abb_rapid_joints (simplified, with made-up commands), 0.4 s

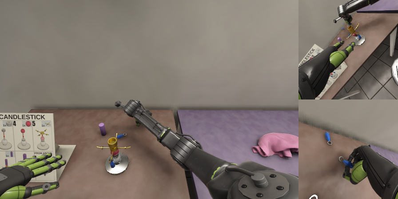R joints 43 22 -24 64 -3 -87 74, 614 -371 27, 4 1 -100, 43 -90 1, 6, tips 18 31 106, 18 60 108, 7 43 70, -10 40 62, -21 39 56. L joints 121 51 -125 129 -98 35 -154, 393 105 207, 1 -1 -100, -58 82 -1, 47, tips 69 -88 87, 34 -144 96, 6 -155 100, -23 -148 93, -49 -123 83. Torso joints 458. Base. Camera 96 -51 624, 66 -48 -58, -59 -81 0
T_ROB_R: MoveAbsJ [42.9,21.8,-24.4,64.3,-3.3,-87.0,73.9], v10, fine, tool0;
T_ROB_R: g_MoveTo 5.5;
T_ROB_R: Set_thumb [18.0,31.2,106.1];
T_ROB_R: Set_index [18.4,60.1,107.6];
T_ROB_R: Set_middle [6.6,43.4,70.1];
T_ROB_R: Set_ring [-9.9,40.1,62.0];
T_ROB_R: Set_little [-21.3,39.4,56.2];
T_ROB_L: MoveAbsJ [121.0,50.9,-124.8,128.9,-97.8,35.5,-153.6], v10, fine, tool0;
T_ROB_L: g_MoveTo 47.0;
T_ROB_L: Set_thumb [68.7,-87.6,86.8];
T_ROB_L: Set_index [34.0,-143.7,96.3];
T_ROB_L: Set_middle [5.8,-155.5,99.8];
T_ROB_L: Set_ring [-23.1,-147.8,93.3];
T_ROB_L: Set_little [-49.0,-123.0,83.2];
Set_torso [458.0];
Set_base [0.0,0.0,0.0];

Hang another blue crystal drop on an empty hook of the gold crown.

T_ROB_R: MoveAbsJ [26.7,27.8,-17.0,94.7,2.4,-87.3,76.4], v400, fine, tool0;
T_ROB_R: g_MoveTo 0.0;
T_ROB_R: Set_thumb [18.3,34.1,105.0];
T_ROB_R: Set_index [19.1,56.4,106.4];
T_ROB_R: Set_middle [6.6,43.4,66.0];
T_ROB_R: Set_ring [-9.9,40.1,59.0];
T_ROB_R: Set_little [-21.0,39.9,53.3];
T_ROB_L: MoveAbsJ [121.0,50.9,-124.8,128.8,-97.7,35.4,-153.7], v10, fine, tool0;
T_ROB_L: g_MoveTo 47.2;
T_ROB_L: Set_thumb [68.7,-87.7,87.1];
T_ROB_L: Set_index [34.2,-145.8,93.7];
T_ROB_L: Set_middle [5.7,-157.4,97.0];
T_ROB_L: Set_ring [-23.2,-147.9,93.2];
T_ROB_L: Set_little [-49.2,-123.4,81.6];
Set_base [0.1,0.0,0.0];
